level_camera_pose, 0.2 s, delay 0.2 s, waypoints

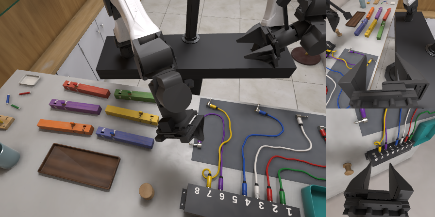R 59 477 208, 33 78 -53, 81 -52 -26, 45. L 241 414 494, -86 50 -8, -11 -3 99, 75. Camera 641, -5 84 54, 100 6 0
R515619302533578447581448474045 L560604373414550492489497599075

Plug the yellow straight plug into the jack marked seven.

done
